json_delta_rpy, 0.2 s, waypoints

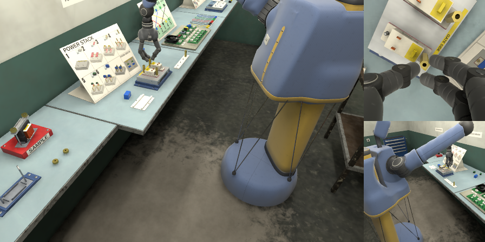R 775 -212 929, 0 0 -100, 100 6 0, 5, tips 0 -18 176, 15 16 178, -15 3 175. Base. Camera 751 1185 1579, -10 -77 -63, -99 11 3

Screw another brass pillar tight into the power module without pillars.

{"arm": {"position": {"x": 2.0, "y": 0.0, "z": 0.4}, "rotation": {"roll": 0.1, "pitch": 0.0, "yaw": 22.0}, "grip": 0.11, "thumb": {"thumb_x": 0.0, "thumb_y": -3.0, "thumb_z": 1.0}, "index": {"index_x": 0.0, "index_y": 3.7, "index_z": -0.3}, "middle": {"middle_x": 0.0, "middle_y": 14.0, "middle_z": 3.0}}, "base": {"forward": 0.1, "left": -0.1, "turn_left": 0.0}}
